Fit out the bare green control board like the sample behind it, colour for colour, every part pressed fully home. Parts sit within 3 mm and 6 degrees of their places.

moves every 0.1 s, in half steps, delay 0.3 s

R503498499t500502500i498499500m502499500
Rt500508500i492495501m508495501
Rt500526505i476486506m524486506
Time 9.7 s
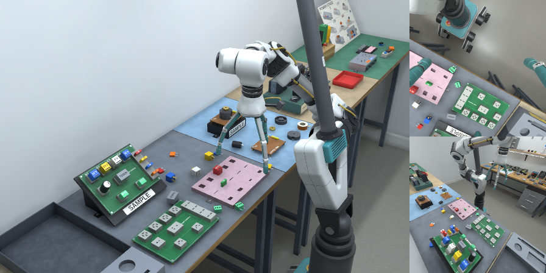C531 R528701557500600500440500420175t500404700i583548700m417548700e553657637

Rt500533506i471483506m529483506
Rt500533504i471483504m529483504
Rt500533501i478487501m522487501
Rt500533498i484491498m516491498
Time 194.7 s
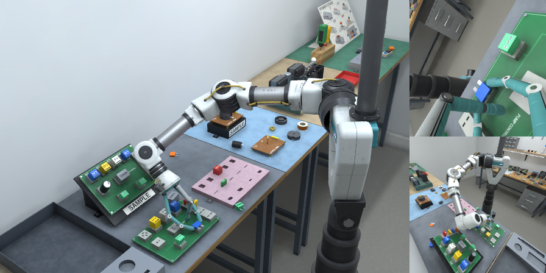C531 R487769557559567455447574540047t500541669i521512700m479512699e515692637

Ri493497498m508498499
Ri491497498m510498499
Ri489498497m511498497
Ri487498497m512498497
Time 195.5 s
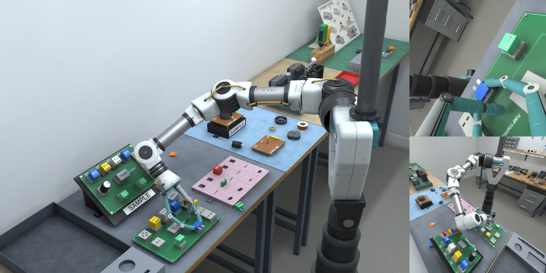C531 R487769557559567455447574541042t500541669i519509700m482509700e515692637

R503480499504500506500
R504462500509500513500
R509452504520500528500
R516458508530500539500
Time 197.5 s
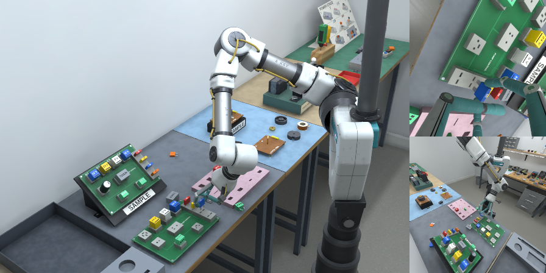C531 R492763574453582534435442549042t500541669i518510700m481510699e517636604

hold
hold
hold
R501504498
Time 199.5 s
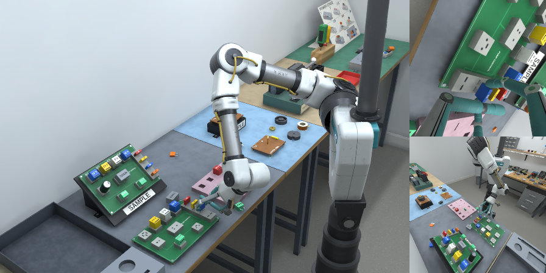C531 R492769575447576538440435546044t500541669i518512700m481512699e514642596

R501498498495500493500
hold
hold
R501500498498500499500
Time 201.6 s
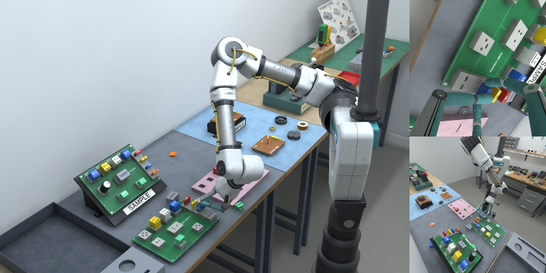C531 R493769575453582534435442550030t500521685i519510700m481510700e515640605

R500506500
R500508500
R500510500
R500512500t500499501i498500499m502500500
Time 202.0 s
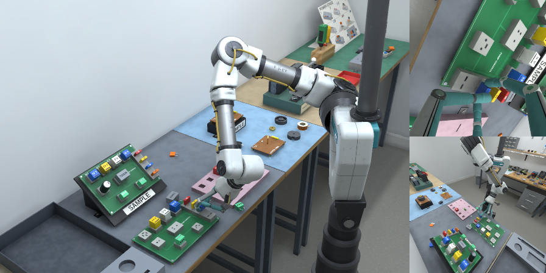C531 R493769575453581534435442550029t500520686i519510700m481510700e515640605

R500512500i497500498m503500500
R500512500t500497502i495500497m505499499
R501512498t500493505i493499497m507498498
Rt500488508i491498498m508497498
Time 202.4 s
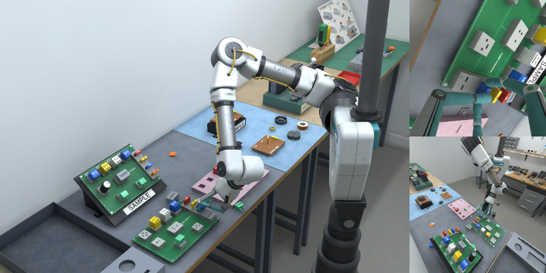C531 R493770575453581534435442550031t500522685i519510700m481511700e514641604

Rt500484509i489496498m509496497
R501502498501500498500
R500500500
hold
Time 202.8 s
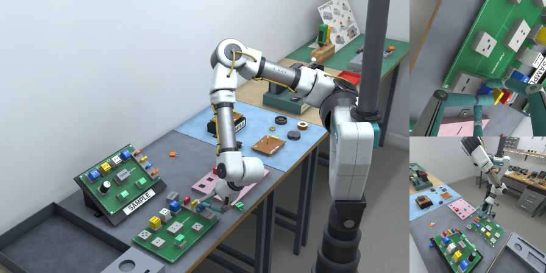C531 R493771575452581534436442550033t500524684i519512699m481511700e514642604

hold
R501504498
hold
hold
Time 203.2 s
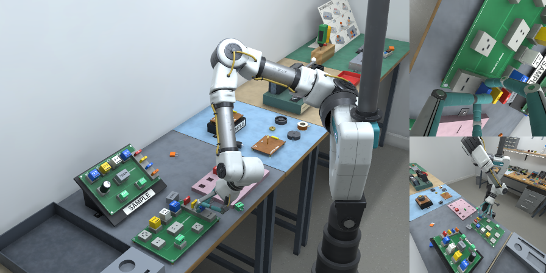C531 R492770575453581534435442549029t500521685i519510699m481509700e514641604

Rt500517488i510506500m490506500
Ri511506500m489507500
Ri511506500m488506500
Ri502502500m497502500
Rt500500499i497499500m503499500
Ri496498500m505498500
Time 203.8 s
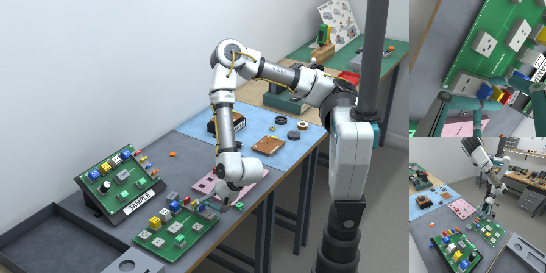C531 R492771575453581534435442549056t500537674i529515699m471516700e514642604

Ri497499500
hold
Rm501500500
hold
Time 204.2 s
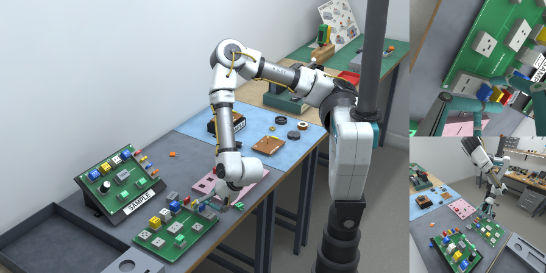C531 R492771575453582534435442549052t500537673i526515699m474514700e514642604

hold
R500468500500502500500
R497436501500504500500e522450529
R491402509496508498500e538428550
R483388516496514496500
R469384531491526491500
R455392545489536486500
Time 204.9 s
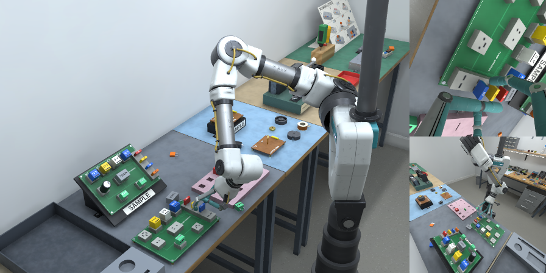C531 R492766575453582534436442550051t500537673i526515699m475514699e516638606

R442410558484544483500
R434428565479550483500
R427446571477554484500e518534603
R427460575476558486500e510554597
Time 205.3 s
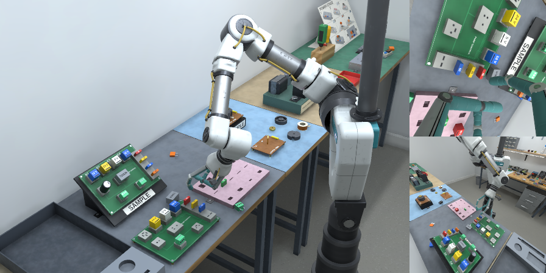C531 R488747580462585536441448561051t500537673i525515699m475514699e524626620

R428474578475558488500
R427482580473558491500
R429486581471558495500
R429490581472558497500
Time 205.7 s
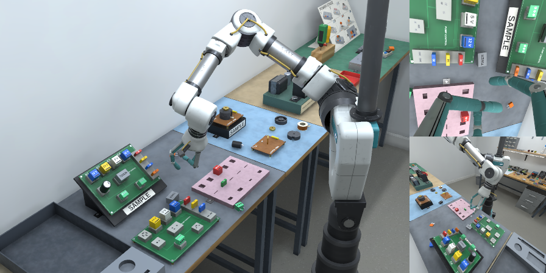C531 R477737593483593533460463584051t500537673i525515699m475514699e528630639

R430494582471558499500
R431496580472558502500
R431496580471558504500
R433498581471558508500
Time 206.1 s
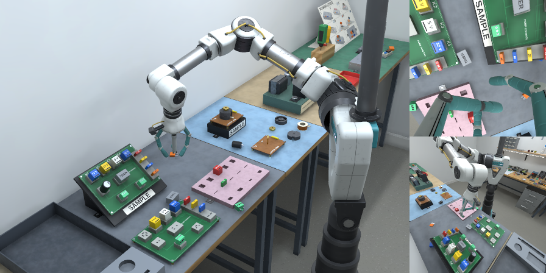C531 R463735608499599517496483598051t500537673i525515699m475514699e530642653

R435500582472558511500
R435502582473560513500
R436502580475558514500e513538531
R437508578476558517500e511536528
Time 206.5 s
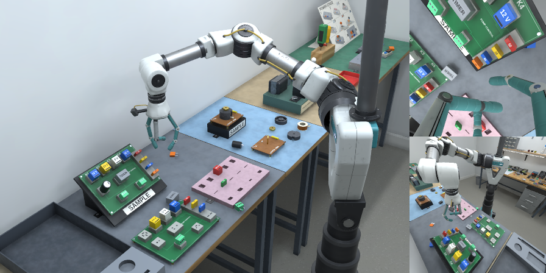C531 R452735620500600501528499596051t500537673i525515699m475514699e532648658

R439512577479558519500
R440522575480558522500
R441532573482556522500
R443548570484554523500
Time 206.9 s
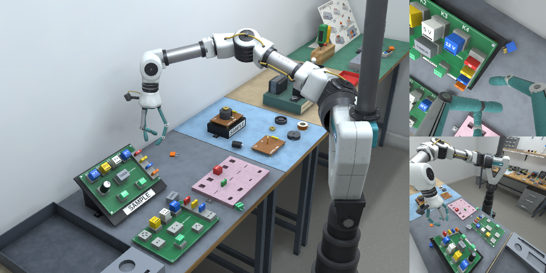C531 R440736634490599487559517579051t500537673i525515699m475514699e534654664

R450570560487550522500
R459588551490542520500
R471598535495530515500
R482594522497520510500
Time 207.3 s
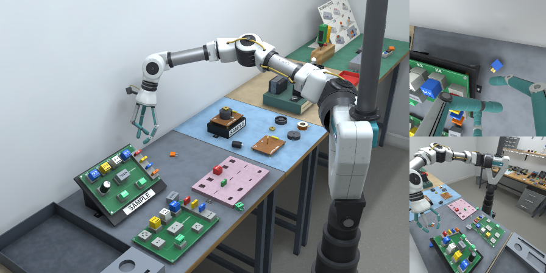C531 R427741648472594482579533551051t500537673i525515699m475514699e537662669

R491580509499510506500
R497564501
R501538498
hold
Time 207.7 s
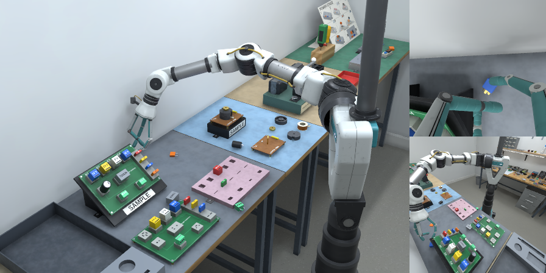C531 R420758656460590485585543532051t500537673i525515699m475514699e537672671

hold
hold
hold
hold
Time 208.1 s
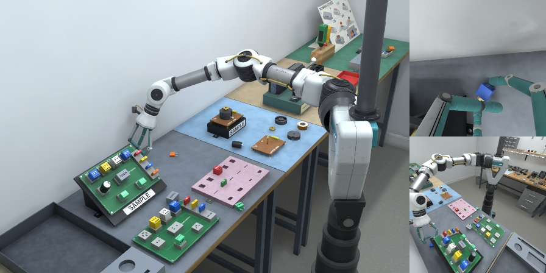C531 R419767656458590485584544530051t500537673i525515699m475514699e537677671

hold
hold
hold
Rt500504497i507504500m492505500
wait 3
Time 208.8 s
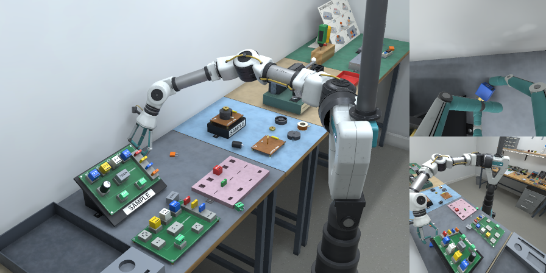C531 R420767656458590485584544530054t500538672i527516700m473515700e537677671

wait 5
R504506484
R503518472
R503530472
R502534483501502503500
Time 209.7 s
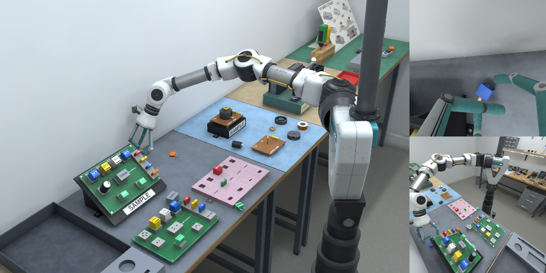C531 R420767656458590485584544530065t500541670i532519699m467519699e537677671

R502530492
R504522497e494516495
R504512497500500500500
hold
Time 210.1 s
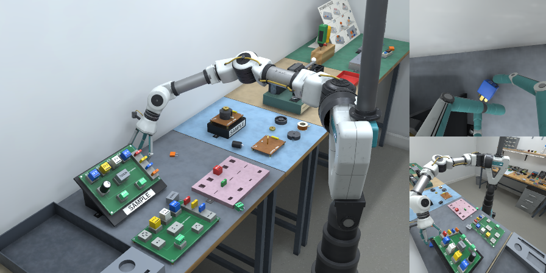C531 R419772653458590485584544530065t500541670i532519699m467519699e536678670

hold
hold
Ri489494500m512493500
Ri491495502m509495502
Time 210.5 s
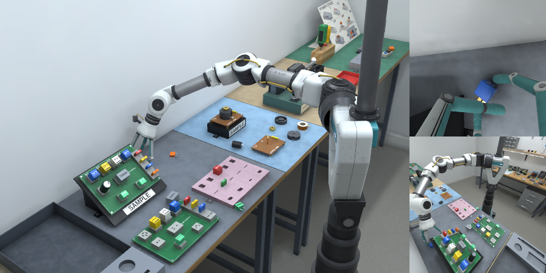C531 R420775653458589486584545530065t500541670i532519699m467519699e535679669

Ri491495502m509495502
Ri490494501m510494501
Ri488493499m512493499
Ri487493498m514493498
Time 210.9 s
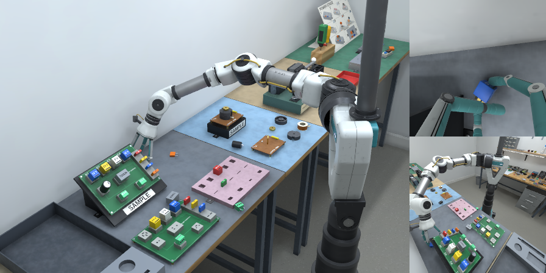C531 R420775653458589486584545530052t500541670i524514701m476514701e535679669

Ri485496497m515495497
Ri486499498
hold
Ri487501498
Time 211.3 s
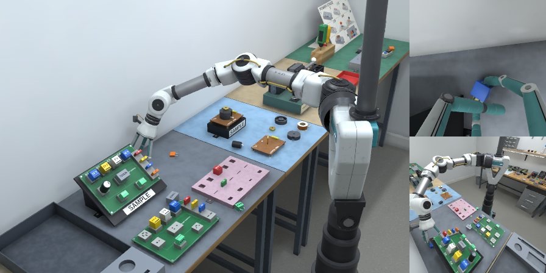C531 R420775653458589486584545530045t500541670i520507702m478509703e535679669

hold
hold
R509480496
R519464494500498500500
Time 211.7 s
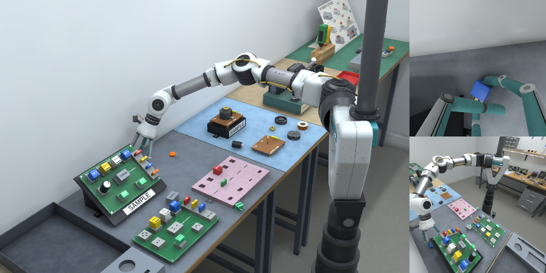C531 R420775653458589485584545530045t500541670i520508703m478509703e535679669

R546456487
R576464477501496498500
R599476471501496498500e566474555
R612484468501494498500e574482557
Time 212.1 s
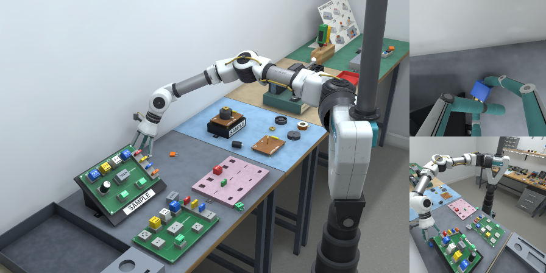C531 R421772652458589485584545530045t500541670i520508703m478509703e536678671

R619492468e583492557
R619496468499494497500e583500553
R617498467
R614504468499494497500
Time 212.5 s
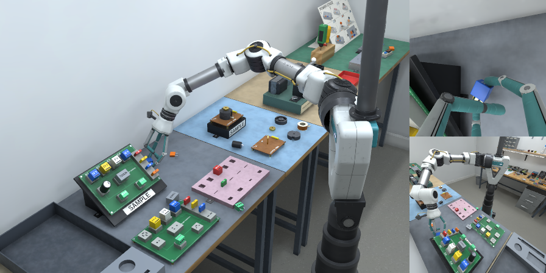C531 R438768648458590485583544532045t500541670i520508703m478509703e548671680

R600508469e570522535
R586518476e556522526
R560528483499498497500e535524515
R534534490e516514508
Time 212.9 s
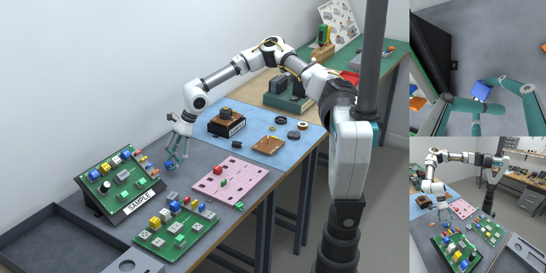C531 R459768642459590484583544535045t500541670i520508703m478509703e562670688

R517526493
R506514496500498500500
R502498496
hold
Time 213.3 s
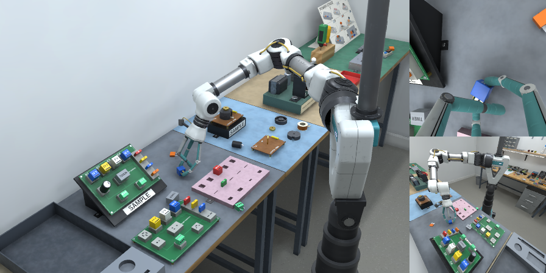C531 R469775639460590483583543535045t500541670i520508703m478509703e569674692

hold
hold
hold
Ri513507500m487507500
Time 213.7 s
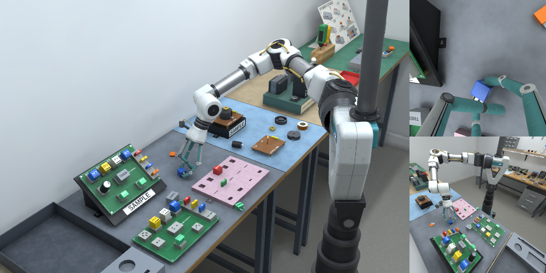C531 R469775639460590482582544536045t500541670i520508703m478509703e570674692

hold
Ri514506500m486507500
Ri507505499m493505499
Ri501504498m500503498
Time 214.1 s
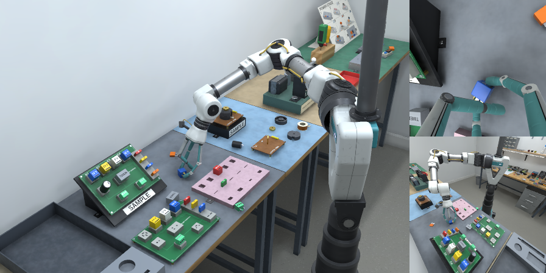C531 R469775639460590482582544536053t500541670i525512703m474512703e570674692

Ri498502497
Ri498501498m503500498
hold
hold
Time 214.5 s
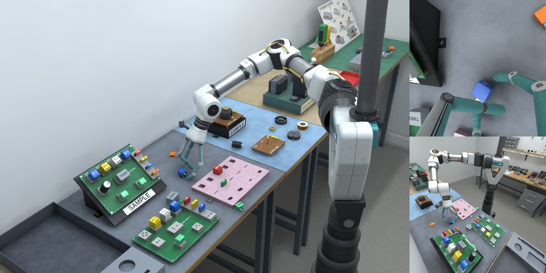C531 R469775639460590482582544536066t500541670i533518700m466519701e570674692

R501472498499492502500
R502450501498482504500
R500442504496464507500
R501452507496450509500
R497470510493438510500
R496480512490432511500
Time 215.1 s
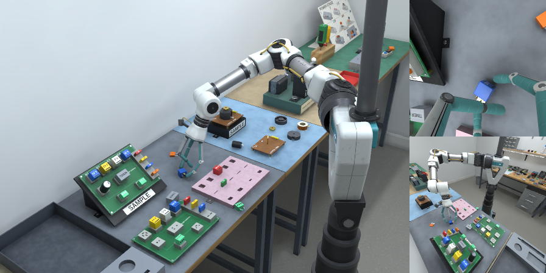C531 R469771639460590480580545539065t500541670i533519700m467518700e571674692

R496488513488430512500
R494494513486430511500
R492496512487430509500e455524482
R491498509487430507500
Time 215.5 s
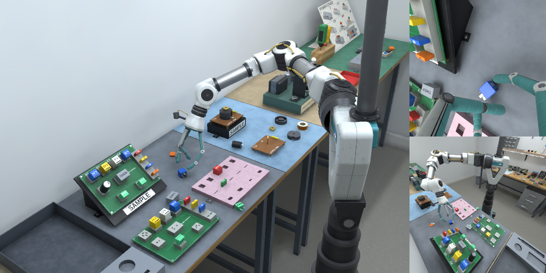C531 R469765640467586461557551565065t500541670i533519700m467518700e575679694

R491498509486430506500
R494500508485430504500
R492500507486432502500
R491500504487434500500
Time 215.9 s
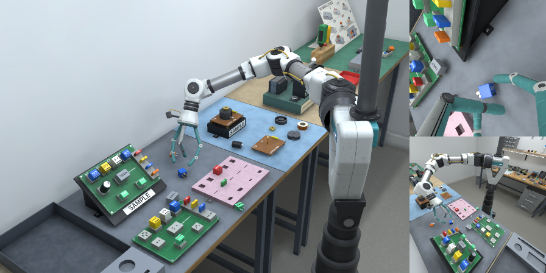C531 R468764642481581445528558576065t500541670i533519700m467518700e569682691

R492500503488438501500
R493500501489446499500
R496500500492456498500
R498502499495466497500
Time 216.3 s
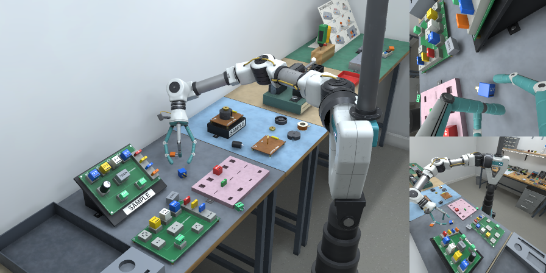C531 R468764643506575435494566575065t500541670i533519700m467518700e552687682

R501500498498480499500
R504498497500490500500
hold
hold
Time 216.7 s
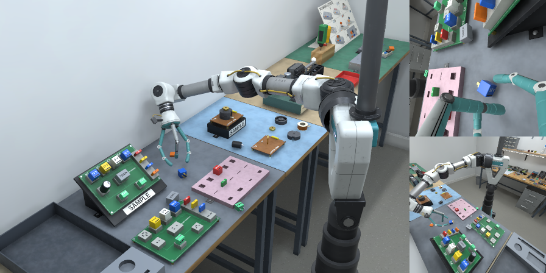C531 R468765644526571434474570566065t500541670i533519700m467518700e535693667

hold
hold
R506498496
R508498497
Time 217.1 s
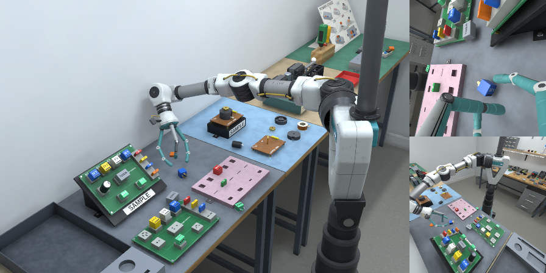C531 R468765644529571435471571565065t500541670i533519700m467518700e532694664

hold
hold
hold
hold
Ri492496500m508496500
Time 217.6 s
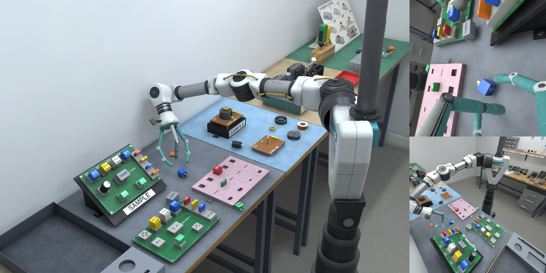C531 R468765644529571435471571565065t500541670i533519700m467518700e533694665

hold
hold
hold
hold
hold
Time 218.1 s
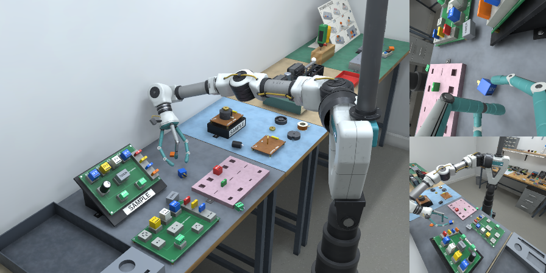C531 R468765644528571435471571565056t500541670i527516700m473515700e533694665

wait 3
R511510483500494500500
R516522472500486500500
R517536470500486500500
R512538479500490500500
R509534491
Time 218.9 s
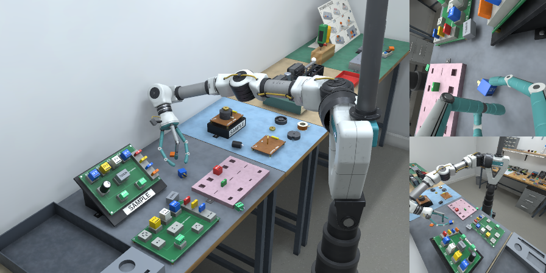C531 R469766643530571436470571564053t500541670i525515700m475514700e533694665

R507526495
R504514496
hold
hold
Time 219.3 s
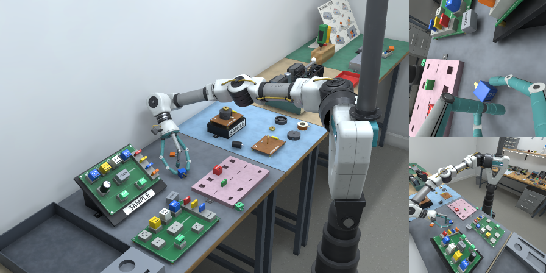C531 R471774640534571438466571562053t500541670i525515700m475514700e531699661

hold
Ri490494499m510494499
Ri491494501m510494501
Ri491494501m510495501
Ri491495501m510495501
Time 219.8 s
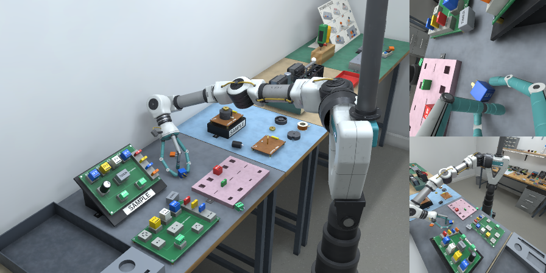C531 R470775640534571438466571562053t500541670i525515700m475514700e531700660

Ri488496500m512495500
Ri486497498m513496498
Rm513498497
Ri487498497
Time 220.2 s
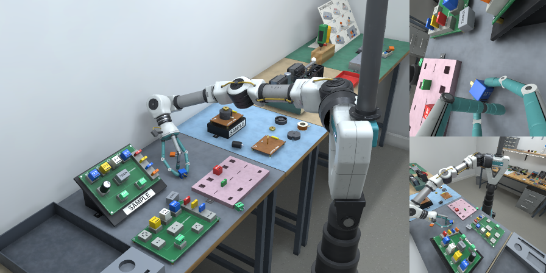C531 R470775640534571438466571562042t500541670i519509702m482509702e531700660

Rm513499497
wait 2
R506474496502500501500
R509450496505502503500
R514428494513510506500
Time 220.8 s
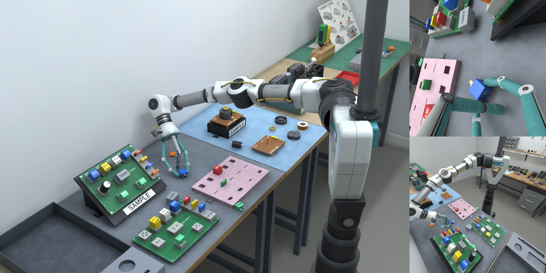C531 R470775640534571438466571562041t500541670i519508704m482507704e531700661

R521420490520516510500
R525422486529524514500
R533434478539532517500
R540448473547538519500
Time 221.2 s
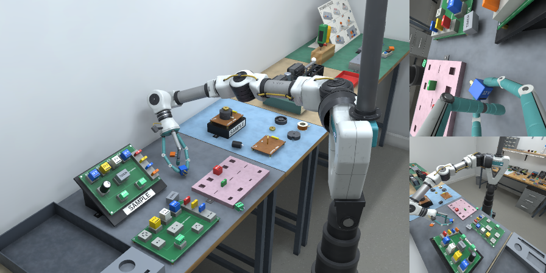C531 R471769640532573439467568565041t500541670i519508704m482507704e535693667

R547462468552540517500
R549474464556542512500
R548484461558544509500
R547490459560544505500
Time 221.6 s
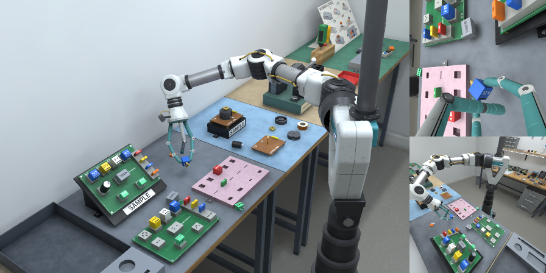C531 R475758638514587453474549584041t500541670i519508704m482507704e552678683

R546494461560544501500
R544496461560544496500
R540498464560546492500
R537498465559546489500e398456413
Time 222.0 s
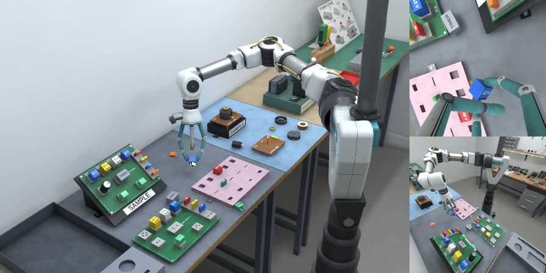C531 R482756634500599485496515599041t500541670i519508704m482507704e559668687

R537500467559546485500
R536502469559544480500
R536502469556544477500
R532504471551542474500e408510383
